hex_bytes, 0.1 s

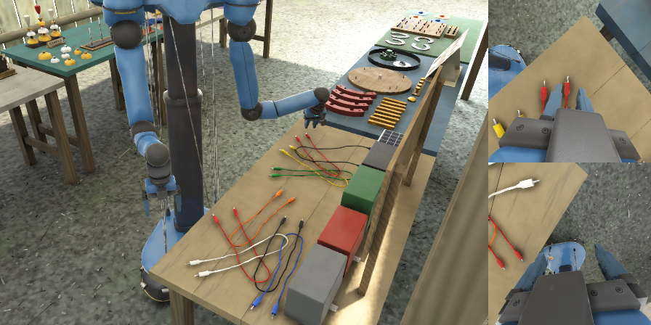R -242 948 1075, 0 100 0, -96 0 -27, 94. L 359 1004 1788, -5 91 40, 99 0 14, 30. Base. Camera 1079, 2 57 82, 100 -4 0

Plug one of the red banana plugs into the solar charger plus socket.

800800800800800800000800800800800800800AD3800800800
